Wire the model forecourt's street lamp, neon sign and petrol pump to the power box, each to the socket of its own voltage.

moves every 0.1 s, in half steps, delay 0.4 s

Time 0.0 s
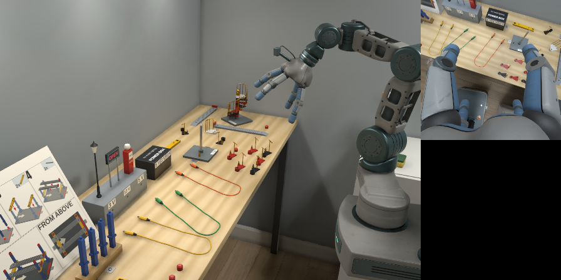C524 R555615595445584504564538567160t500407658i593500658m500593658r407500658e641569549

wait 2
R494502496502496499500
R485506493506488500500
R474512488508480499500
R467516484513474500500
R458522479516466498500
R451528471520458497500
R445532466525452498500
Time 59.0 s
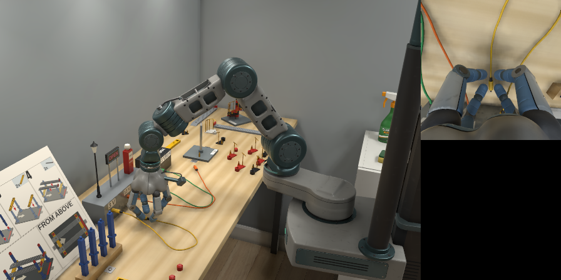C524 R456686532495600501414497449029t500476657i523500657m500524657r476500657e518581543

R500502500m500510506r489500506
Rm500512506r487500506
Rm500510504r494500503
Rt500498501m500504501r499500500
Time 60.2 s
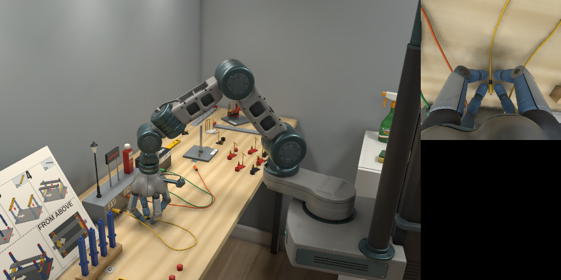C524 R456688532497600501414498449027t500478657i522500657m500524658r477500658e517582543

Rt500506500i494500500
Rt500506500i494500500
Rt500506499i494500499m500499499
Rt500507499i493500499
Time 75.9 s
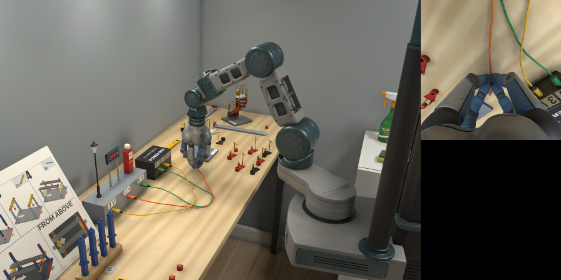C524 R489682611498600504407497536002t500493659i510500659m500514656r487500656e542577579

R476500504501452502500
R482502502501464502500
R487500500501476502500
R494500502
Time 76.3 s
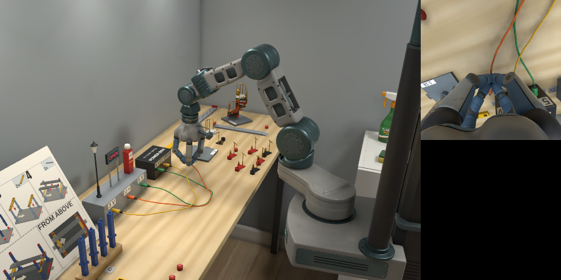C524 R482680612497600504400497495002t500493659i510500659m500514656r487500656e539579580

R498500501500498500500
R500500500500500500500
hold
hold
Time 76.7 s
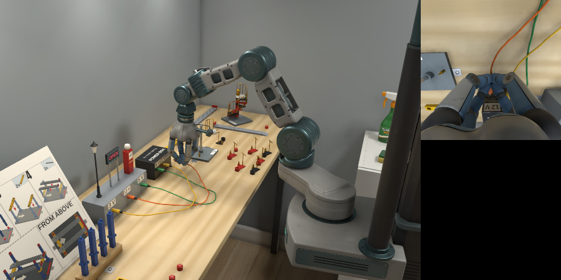C524 R477680613495600502407496462002t500493659i510500659m500514656r487500656e537580581

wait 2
R496498501500496500500
R492498503501490502500
R491498503501490504500
R491500503501492504500
R491502503
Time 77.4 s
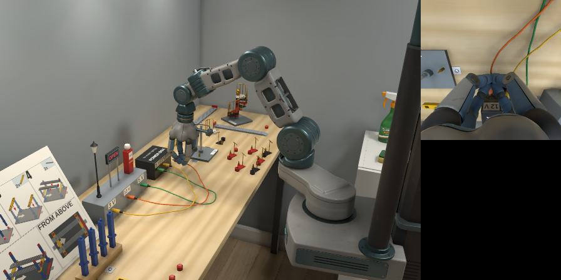C524 R477680613495600502408496461002t500493659i510500659m500514656r487500656e537581581

R492504503
R494504502
R494504502
R492500503
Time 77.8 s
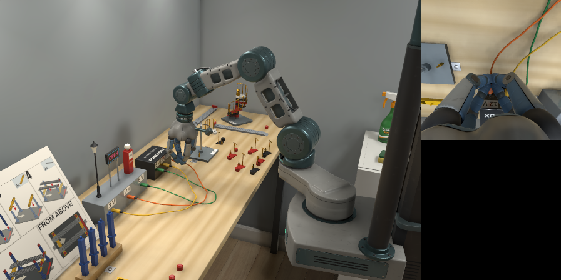C524 R476680614493600503411495455002t500493659i510500659m500514656r487500656e536581582

R491498503
R489494504
R487494505
R485494505
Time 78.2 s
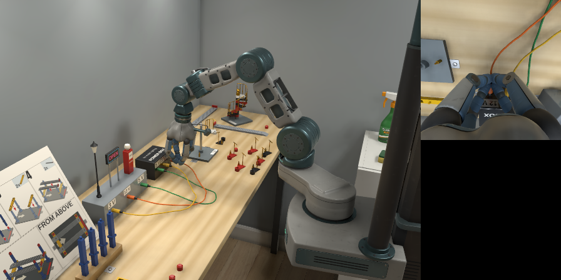C524 R474681614493600503411495455002t500493659i510500659m500514656r487500656e535582582

R485494505
R485494505
hold
hold
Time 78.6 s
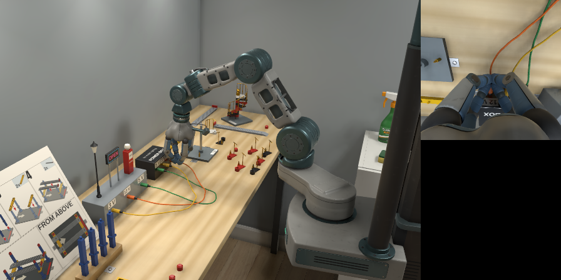C524 R473680614494600502411495455002t500493659i509500659m500514656r487500656e534583583

hold
Rm500469478
hold
hold
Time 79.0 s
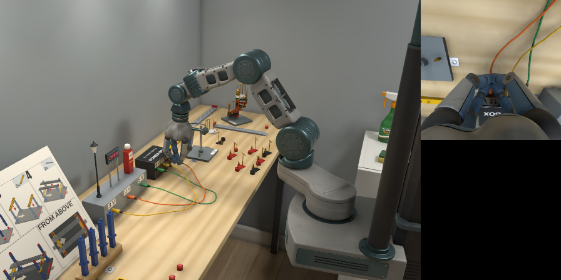C524 R473680614495600502411496455002t500493659i509500659m500514656r487500656e533583583

R492496503t500532476i456500462m500464472r536500471
R496498501m500463471
R498498501t500522483i467500473m500472480r527500480
Rt500499496i492500490m500491494r508500494
Rt500487499i511500498m500507501r492500501
Rt500483500i513500499m500509502r490500502
Rt500486500i514500500m500511502r489500502
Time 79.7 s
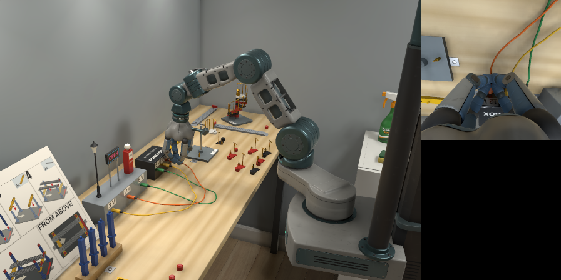C524 R473680614494600502411495455002t500493659i509500659m500514656r487500656e533583583

Rt500494500i507500501m500506502r494500502
Rr497500501
R500502500t500501500m500499500
R500502500501500504500i499500500
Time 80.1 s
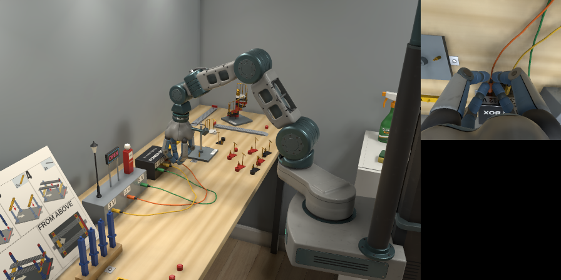C524 R472680614493600503411495455020t500480658i519500657m500519657r481500657e534582582

R500504500503502509500
R502504499506502517500
R504506499508504523500
R504508499510504528500r501500500
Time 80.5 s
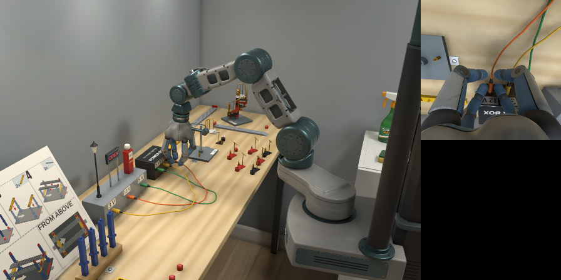C524 R472680615492600503411494455027t500477657i523500658m500523658r477500658e534582582

R504510499511506530500
R504510499510506528500
R504508499509504524500r501500500
R502504499507502519500t500506498i491500496m500490496r510500496
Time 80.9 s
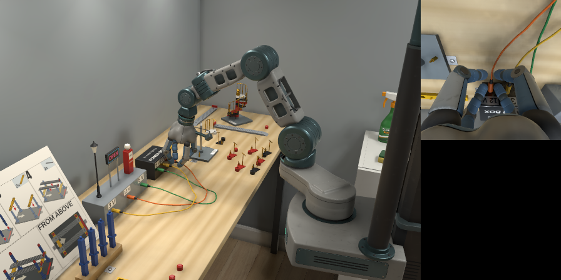C524 R472682615479597508411485456026t500477657i523500657m500523658r477500658e539580581

R502502499504502511500t500503500i497500500m500497500r502500500
R500502500502502506500t500507497i488500495m500487494r513500494
R500502500501500502500t500512493i480500489m500478488r522500487
Rt500499502i503500502m500501501r499500501
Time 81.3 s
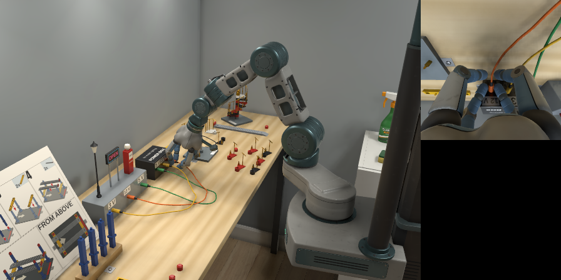C524 R472683615461591516414471458026t500477657i523500657m500523658r478500658e546577580

R502500499t500498504
Rt500497502i500500501m500495498r506500498
Rt500513492i479500488m500475486r525500486
Rt500523484i463500474m500462473r539500473
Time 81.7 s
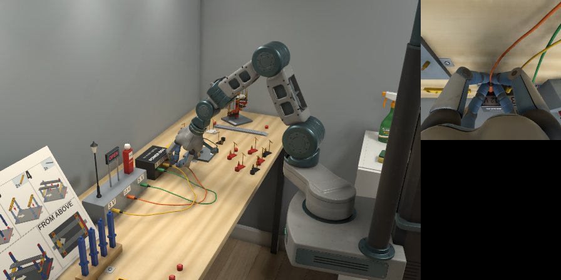C524 R472683615457589518415468458011t500487653i512500653m500517656r483500656e547576580

Rt500523484i464500472m500459469r541500468
Ri467500473
Rt500519487
R496502501
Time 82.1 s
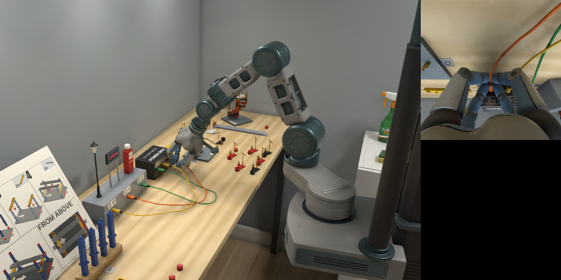C524 R472683615457589517415468458010t500488654i511500654m500517656r483500657e547576580

R492502503
R488502502
R484502504r540500469
R479502506
R475502507
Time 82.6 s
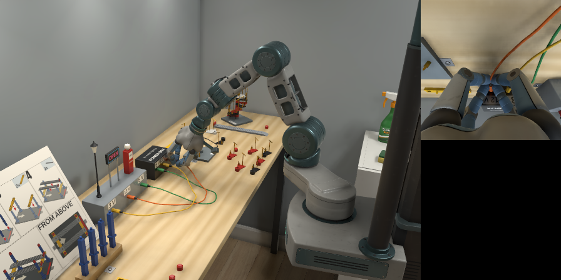C524 R472683615457589518415468458008t500489653i510500653m500516656r483500656e547576580

R473500508
R473502508
R476502509
hold
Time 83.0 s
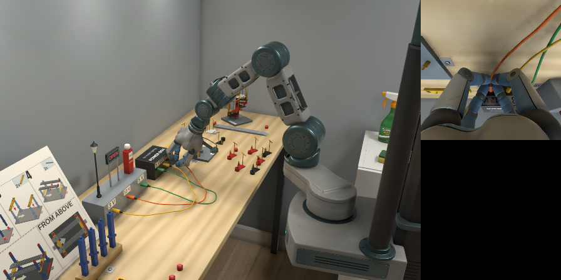C524 R472683615458589517415468458008t500489653i510500653m500516656r483500656e546576580

hold
hold
hold
R485502505
R494502502e508504504
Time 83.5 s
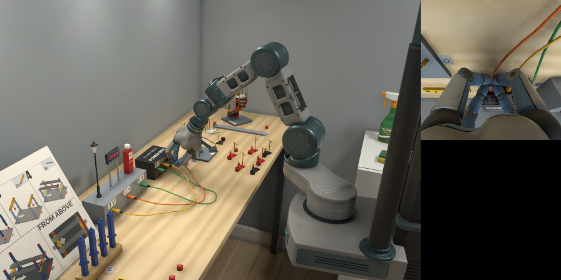C524 R471683615458589517415468458008t500489653i510500653m500516656r484500656e545577580

R498502501
R500502500i468500475m500462471
Rt500512492i477500483m500470480r531500479
Rt500499500i496500497m500489494r512500493
Rt500490504i510500503m500504501r497500500
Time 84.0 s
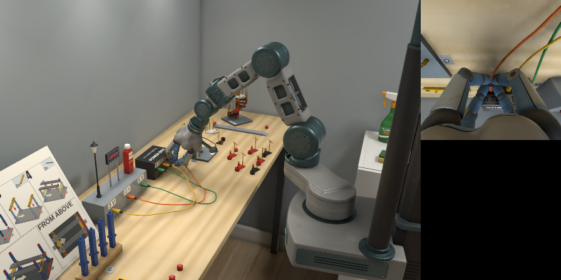C524 R471683615458589517415468458008t500489653i510500653m500516656r483500656e546577580

Rt500489505i512500504m500506501r495500501
Rt500489504i513500504m500506501r495500501
R500498500t500491502i511500503m500509501r491500501
R504486499499500498500t500495500i506500501
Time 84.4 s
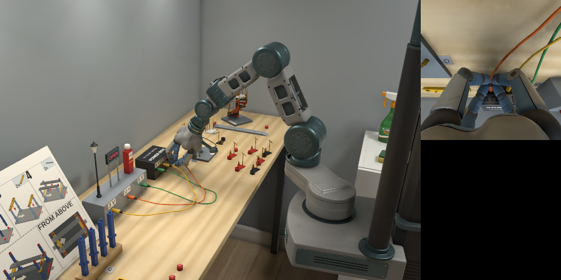C524 R471683615457589517415468458010t500488653i511500654m500517656r482500657e547577580

R511474494499500496500t500495500i506500500m500506500r493500500
R519462481498500494500t500493500i508500500m500507500r493500500
R527458463498500494500t500495500i506500500m500505500r495500500
R538460440499500496500t500488500i513500500m500512500r488500500
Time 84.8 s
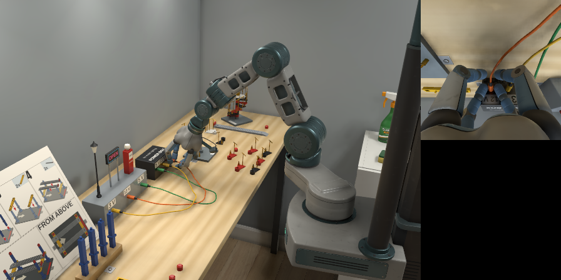C524 R471683615458589517415468458031t500475658i525500658m500525657r475500657e547577580

R546466422t500495500i505500500m500505500r495500500
R549468412499500498500t500485500i515500500m500515500r485500500
R551470410497500497500t500496500i505500500m500505500r496500500
R551470410t500486500i515500500m500515500r485500500
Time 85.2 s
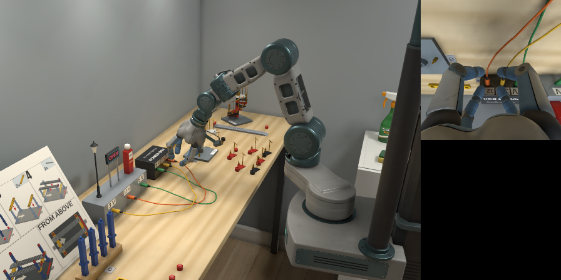C524 R476675609460590516414470458044t500468658i532500658m500532657r468500658e553573576

R551468410499500496500t500497500i504500500m500504500r496500500e578496481
R552468407t500485500i515500500m500515500r485500500e577502500
R552470409499500496500t500496500i504500500m500504500r496500500e568504518
R549470410t500486500i515500500m500515500r485500500e554506527
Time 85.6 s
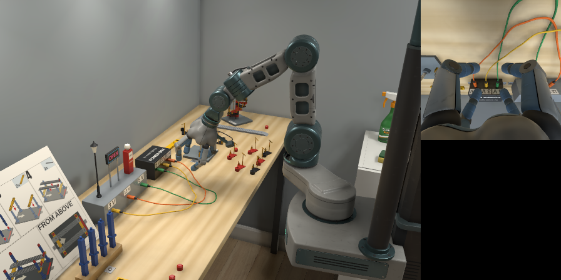C524 R487668591461591515414470459068t500456658i543500658m500543658r457500658e567568567

R547470413499500496500t500496500i505500500m500505500r495500500e537504533
R541474424t500485499i516500499m500516499r484500499e523500528
R533478439497500497500t500495499i505500499m500506499r494500499e513498519
R526484455t500485500i516500500m500516500r484500500
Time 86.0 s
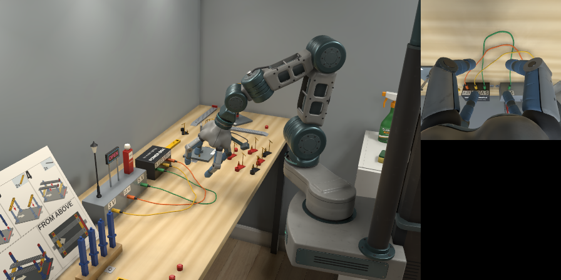C524 R498661572463591516414472459089t500445658i554500658m500554658r446500658e584568566

R516490467t500485500i516500500m500516500r484500500
R507496483
R502498495
hold
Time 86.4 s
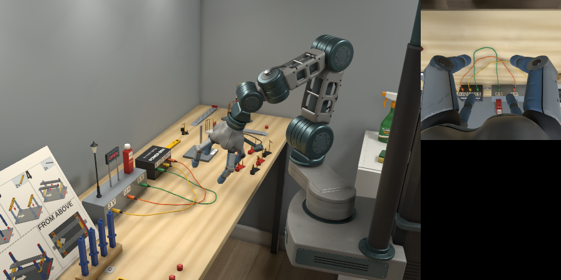C524 R505656558464592515413472459112t500434657i565500658m500565657r435500658e590569572

hold
hold
hold
hold
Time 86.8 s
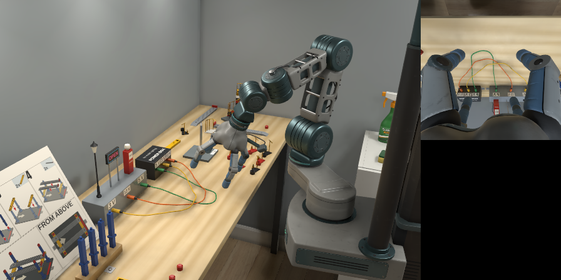C524 R507655554464592514413473459141t500419658i580500658m500580658r420500658e590569573

hold
hold
hold
hold
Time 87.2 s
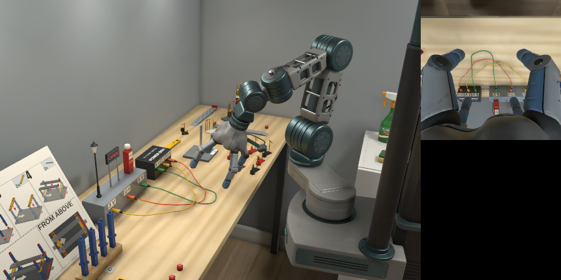C524 R507655554464592514413473459142t500419658i581500658m500581658r419500658e590569573

hold
hold
hold
hold
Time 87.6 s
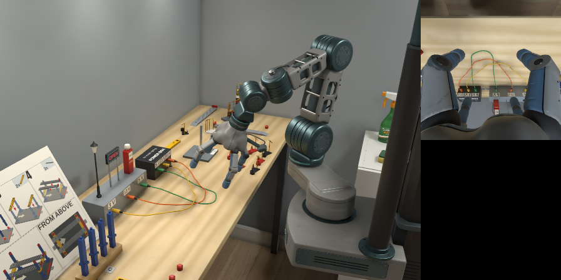C524 R507655554464592514413473459142t500419658i581500658m500581658r419500658e590569573

done
